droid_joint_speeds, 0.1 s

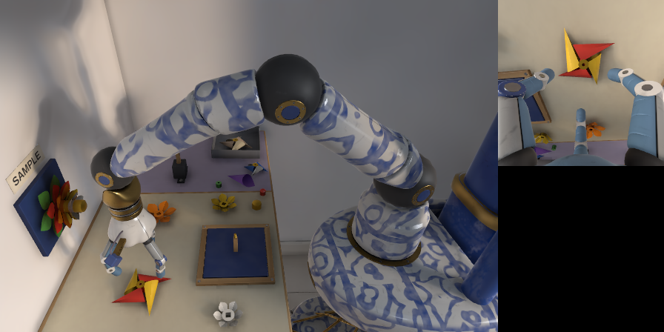R joints -13 45 -22 83 19 56 26, 598 -4 69, -1 1 -100, 77 -63 -1, 90, tips 0 -53 147, 46 27 146, -46 27 147. Torso joints 481. Base. Camera 413 467 660, -8 -80 -59, -100 10 0

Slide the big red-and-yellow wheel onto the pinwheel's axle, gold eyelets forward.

[0.02, 0.10, 0.06, -0.01, 0.00, -0.16, -0.09, 0.37, 0.000, 0.000, 0.000, 0.000, 0.000, 0.000, 0.000, 0.000, 0.000, 0.000, 0.000, 0.000, 0.00]
